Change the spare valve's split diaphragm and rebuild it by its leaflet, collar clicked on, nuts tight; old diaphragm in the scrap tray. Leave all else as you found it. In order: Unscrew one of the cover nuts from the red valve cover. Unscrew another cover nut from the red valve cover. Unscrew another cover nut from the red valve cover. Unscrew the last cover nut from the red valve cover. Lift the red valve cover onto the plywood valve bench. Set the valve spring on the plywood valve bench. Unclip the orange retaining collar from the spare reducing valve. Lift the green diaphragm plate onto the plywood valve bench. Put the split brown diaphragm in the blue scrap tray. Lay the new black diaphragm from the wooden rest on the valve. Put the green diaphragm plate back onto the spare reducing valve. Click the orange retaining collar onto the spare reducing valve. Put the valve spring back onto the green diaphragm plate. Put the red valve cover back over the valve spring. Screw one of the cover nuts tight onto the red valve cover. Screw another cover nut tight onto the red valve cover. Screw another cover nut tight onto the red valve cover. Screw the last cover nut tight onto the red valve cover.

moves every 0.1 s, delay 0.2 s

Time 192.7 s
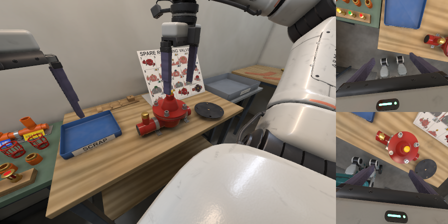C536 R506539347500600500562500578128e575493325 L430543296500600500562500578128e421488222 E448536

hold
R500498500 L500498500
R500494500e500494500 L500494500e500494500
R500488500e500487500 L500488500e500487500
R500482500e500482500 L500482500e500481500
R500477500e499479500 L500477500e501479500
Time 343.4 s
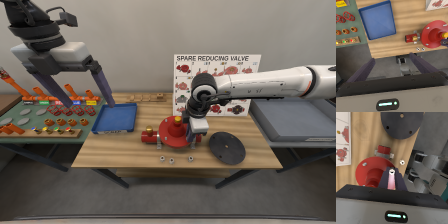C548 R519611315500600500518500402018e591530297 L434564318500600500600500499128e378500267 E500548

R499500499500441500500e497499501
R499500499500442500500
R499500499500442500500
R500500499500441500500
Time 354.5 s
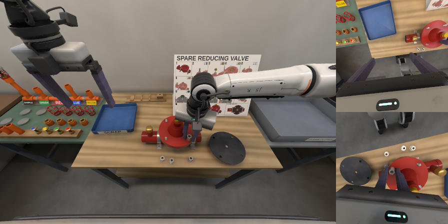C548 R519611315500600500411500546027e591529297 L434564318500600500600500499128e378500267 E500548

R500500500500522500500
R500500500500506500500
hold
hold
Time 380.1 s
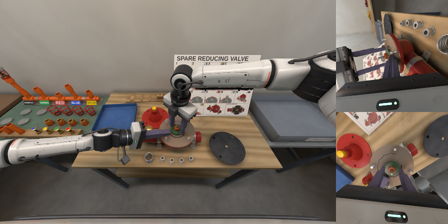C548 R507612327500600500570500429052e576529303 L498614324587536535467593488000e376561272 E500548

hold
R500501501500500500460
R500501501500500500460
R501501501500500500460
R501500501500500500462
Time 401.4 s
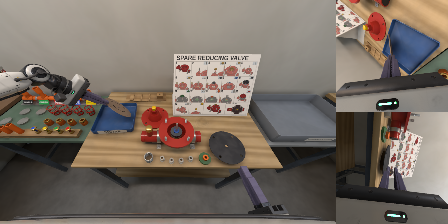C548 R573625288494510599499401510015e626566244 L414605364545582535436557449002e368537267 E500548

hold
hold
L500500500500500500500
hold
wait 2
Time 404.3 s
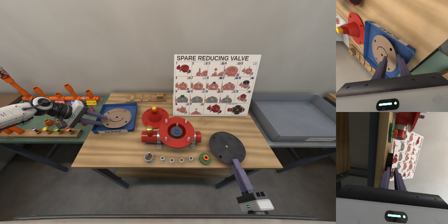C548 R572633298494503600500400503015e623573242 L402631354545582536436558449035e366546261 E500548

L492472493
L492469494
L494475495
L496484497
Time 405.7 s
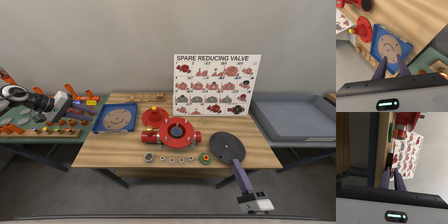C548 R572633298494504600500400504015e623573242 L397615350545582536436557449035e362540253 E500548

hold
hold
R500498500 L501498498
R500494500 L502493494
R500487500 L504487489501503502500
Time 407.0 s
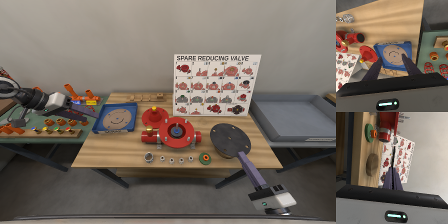C548 R570613300478504598499400504002e631554236 L405605338537588530407535510071e360537246 E500548

R487476510500478500500e502478486 L515495485509540516500e501495505
R485480511500478500500e501479486 L516495485508540515500
R484484512500479500500e500488491 L516495485508540515500
R481486513500480500500e500498498 L515496484507540514500
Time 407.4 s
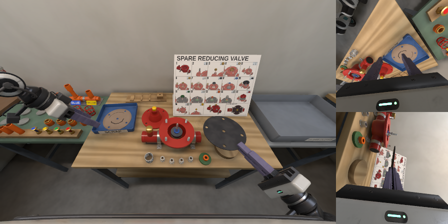C548 R564602304448504585498400503002e634537227 L412603331529593524425507566071e360536246 E500548

R478491514500479500500 L515495484506541513500
R475494516500479500500 L515495485505542513500
R472498517500479500500 L515495485504542513500
R470500518499478500500 L516495485503542512500
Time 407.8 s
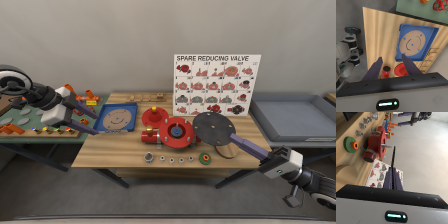C548 R556597310424505565496400502002e634535226 L418601324522596518478487597071e361535249 E500548

R468501519499478500500 L516495484502542511500e506494514
R466502519499478500500 L516494484501542510500e506493516
R464503520500478500500 L515494484501544509500e507494516
R465503519500479500500 L515495484500544509500
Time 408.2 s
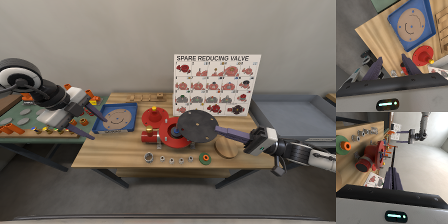C548 R544597317408505540495400501002e632545239 L424599318515598512534483592071e363534255 E500548

R468503517499481500500e475515552 L515495484499544508500
R475502514499485500500 L515494485498542507500
R483501509500490500500 L515494486498540506500
R490500505500496500500 L512495488498534505500
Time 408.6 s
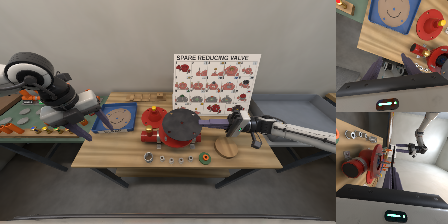C548 R528598326400506505494400500002e623554262 L431595310506600504589493544071e366531262 E500548

L508497491498524504500
L505499495498513502500
R501500500500500501500 L502500498499505500500
hold
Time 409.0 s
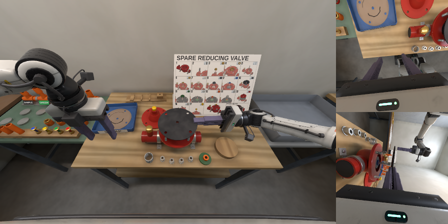C548 R524598328400506499494400500002e618556270 L436594306500600500600500501071e370530269 E500548

hold
hold
R499501499
R499502499
R499505500
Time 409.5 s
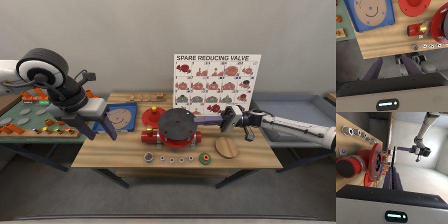C548 R524598328400505499495400500002e618556270 L436594306500600500600500499071e370530270 E500548

R500509500
R500513500
R500516500
R499516500
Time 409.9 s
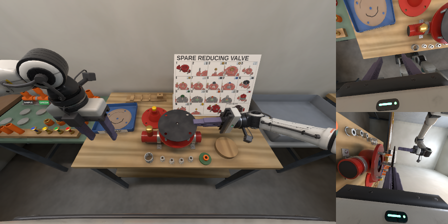C548 R524601328400505499495400500002e618557270 L436594306500600500600500499071e370530270 E500548

R500515500
R500513500
R500511500
R500508500
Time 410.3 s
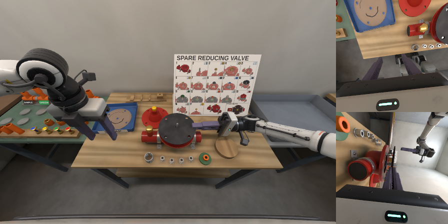C548 R524608328400505499495400500002e615561271 L436594306500600500600500499071e370530270 E500548

R500505500
hold
hold
hold
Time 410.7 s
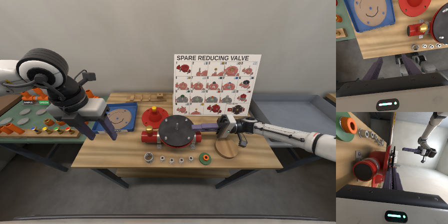C548 R524611328400505499495400500002e614563272 L436594306500600500600500499071e370530270 E500548

R500500500500500500511
hold
hold
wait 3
R501500500
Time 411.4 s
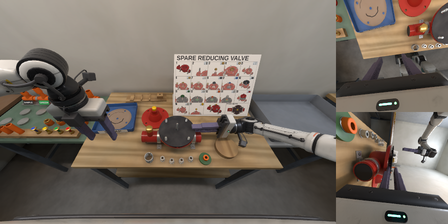C548 R524611328400506499494400500013e614563272 L436594306500600500600500499071e370530270 E500548

R502500500
R506500500
R509500500
R511499500
R512499500
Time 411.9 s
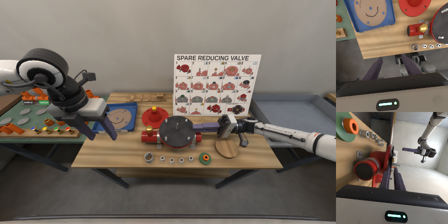C548 R526611328400505499495400500013e614563272 L436594306500600500600500499071e370530270 E500548

R515499500
R519499500
R520499500
R517500501
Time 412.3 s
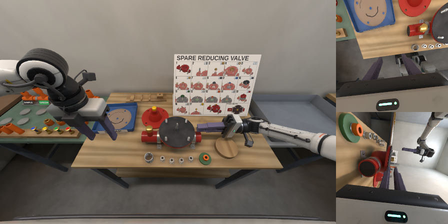C548 R532611328400505499495400500013e615562271 L436594306500600500600500499071e370530270 E500548

R510500500e500497502
hold
hold
hold
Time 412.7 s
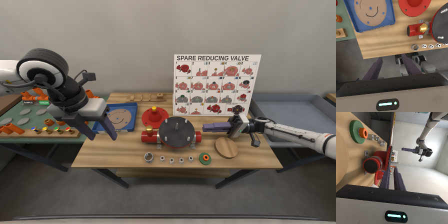C548 R538611328400505499495400500013e616562270 L436594306500600500600500499071e370530270 E500548

hold
R504498500500500495540
R509496500500500488540
R515494498500500479540
R517494494500499471540
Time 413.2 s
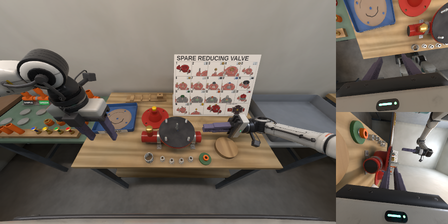C548 R538611328400508499492400500013e617560270 L436594306500600500600500499071e370530270 E500548

R516495489500499466537
R513497484500500465500
R508500477500500464500
R503503472500500464500
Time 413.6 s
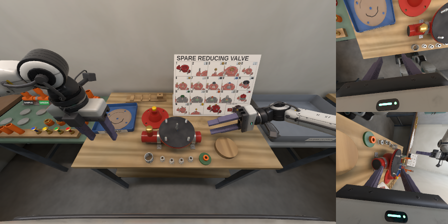C548 R545608325411546498454411500071e625544262 L436594306500600500600500499071e370530270 E500548

R500503471500500465500
R499504470500500465500e492474516
R498506471500501465500e481471533
R498508474500501466500e471471545
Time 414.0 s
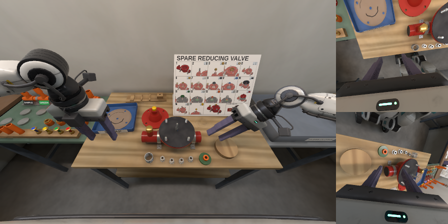C548 R546609314447585499415447500071e628532258 L436594306500600500600500499071e370530270 E500548

R497515480501501473500e466480546 L500500500
R494523487501501482500e465491541
R491531493499501491500
R490534499499500497500
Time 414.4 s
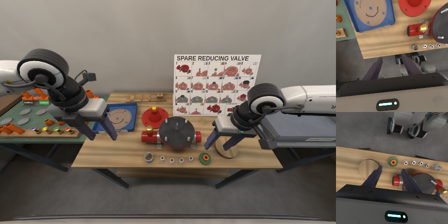C548 R545613303492600500400492500071e617521275 L436594306500600500600500499071e370530270 E500548

R492529501
R495519502
R497509501
R499503501
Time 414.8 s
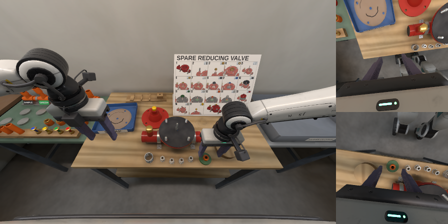C548 R542626301501600499400501500071e607525286 L436594306500600500600500499071e370530270 E500548

hold
hold
R500505499
R500511499
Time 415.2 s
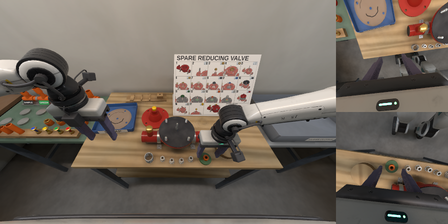C548 R541628302500600500400500501071e606526287 L436594306500600500600500499071e370530270 E500548

R501519499
R501524500
R501521500
R500514499
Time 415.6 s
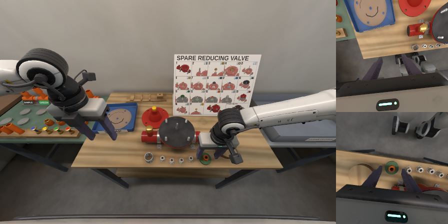C548 R541633302500600500400500500071e605529288 L436594306500600500600500499071e370530270 E500548

R500507500
hold
hold
hold
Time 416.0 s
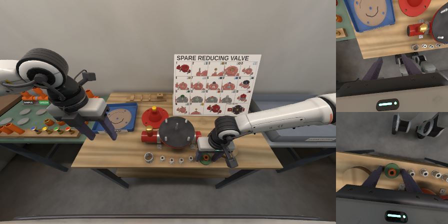C548 R541639301500600499400500501071e604533289 L436594306500600500600500499071e370530270 E500548

R500500500500500500460
R500500500500500500460
R500500500500500500460
hold
R500500500500500500460
R500500500500500500490
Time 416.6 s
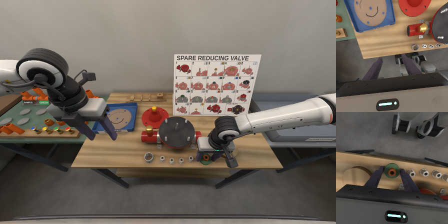C548 R541640301500600500400500501057e604533289 L436594306500600500600500499071e370530270 E500548

R500497500500500500490
R500493500500500500490
R500485500
R500476500
R500466500
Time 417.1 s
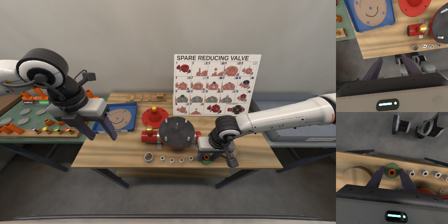C548 R541638301500600500400500500057e605532289 L436594306500600500600500499071e370530270 E500548

R499460500
R499458500
R499458501
R496460503
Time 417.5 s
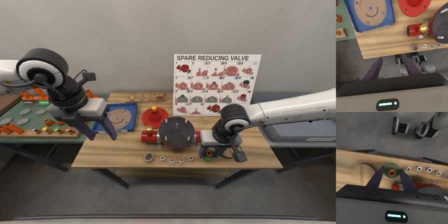C548 R541625301500600500400500501057e608526285 L436594306500600500600500499071e370530270 E500548

R492464506
R486470510e489482505
R481478515
R476485518
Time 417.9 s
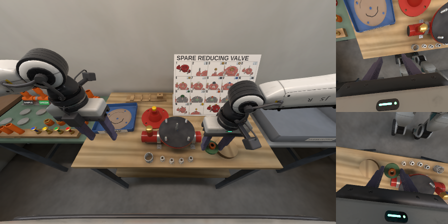C548 R540608303500600500400500500057e608518283 L436594306500600500600500499071e370530270 E500548

R472491521
R469495523
R468497523
R469497523
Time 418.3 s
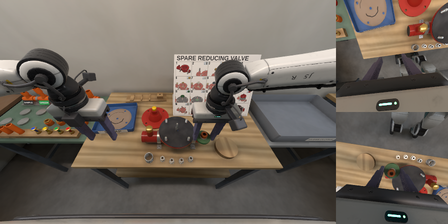C548 R530601310500600499400500500057e599514289 L436594306500600500600500499071e370530270 E500548

R469497523
R471497522
R474498519
R480498515
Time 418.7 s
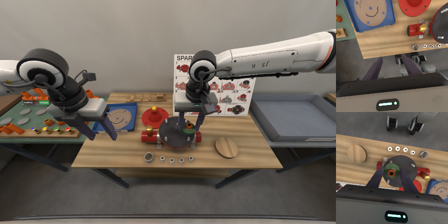C548 R518600319500600499400500501057e585514297 L436594306500600500600500499071e370530270 E500548

R487498510
R494499505
R498499502
hold
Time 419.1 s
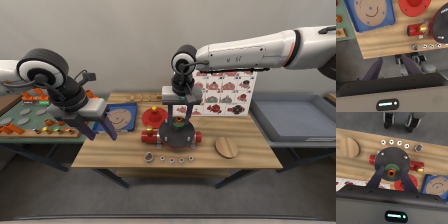C548 R507599327500600499400500501057e575515301 L436594306500600500600500499071e370530270 E500548

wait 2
R500500499
R501502499
R501505499
R501508499
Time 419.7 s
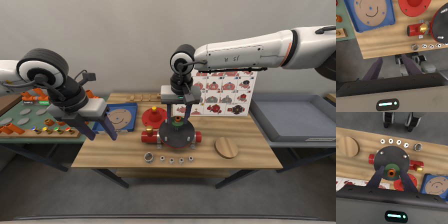C548 R507599327500600500400500501057e575516301 L436594306500600500600500499071e370530270 E500548

R500512499
R500516499
R500520500e497506502
R500523500
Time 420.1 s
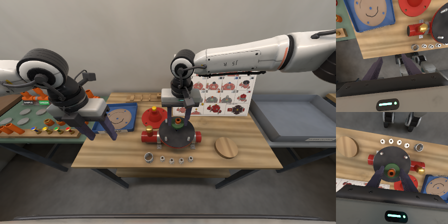C548 R507602327500600500400500500057e575517301 L436594306500600500600500499071e370530270 E500548

R500520500
R500516500
R500510500
R500506500
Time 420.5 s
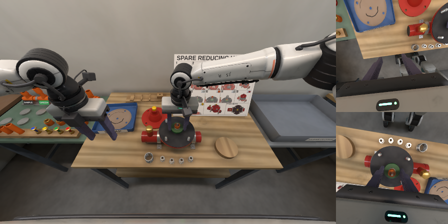C548 R507612327500600499400500501057e574521302 L436594306500600500600500499071e370530270 E500548

hold
hold
R500501500500500500510
R500501500500500500508
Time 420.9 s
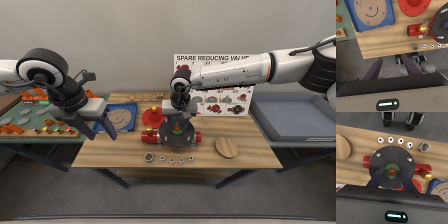C548 R507615327500600500400500501057e573523303 L436594306500600500600500499071e370530270 E500548

hold
hold
hold
hold
R500499500
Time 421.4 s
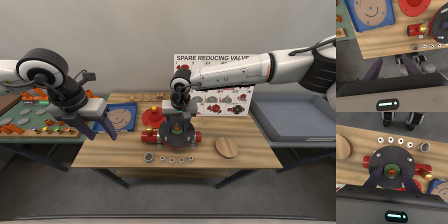C548 R507615327500600500400500501065e573523303 L436594306500600500600500499071e370530270 E500548

R500496500
R500493500
R500491500
R500491500
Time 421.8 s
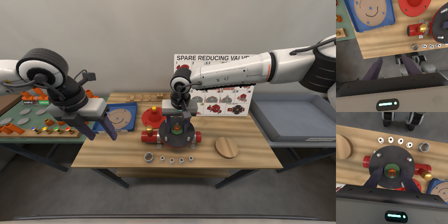C548 R507614327500600500400500501065e573522303 L436594306500600500600500499071e370530270 E500548

R500494500
hold
hold
hold
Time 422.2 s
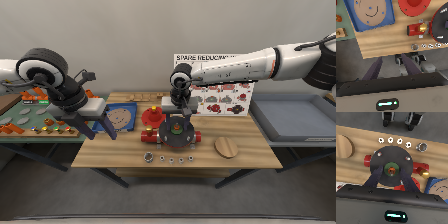C548 R507611327500600500400500501065e574521302 L436594306500600500600500499071e370530270 E500548

R500500500500500500460
R500500500500500500460
R500500500500500500460
hold
R500500500500500500460
R500500500500500500471
hold
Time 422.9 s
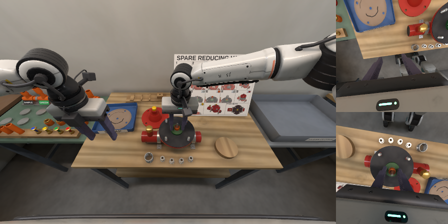C548 R507611327500600500400500501040e574521302 L436594306500600500600500499071e370530270 E500548

hold
R500502500
R500504500
R500506500
R500509500
R500511499
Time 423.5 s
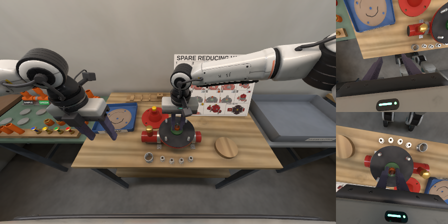C548 R507611327500600500400500501024e574521302 L436594306500600500600500499071e370530270 E500548

R501513499
R501515499
hold
hold
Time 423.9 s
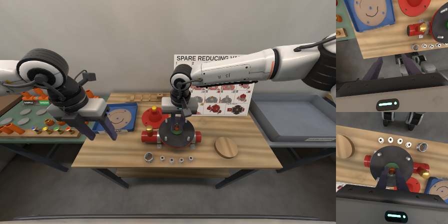C548 R507611328500600501400500501024e574521303 L436594306500600500600500499071e370530270 E500548

hold
hold
R501510499
R501508499
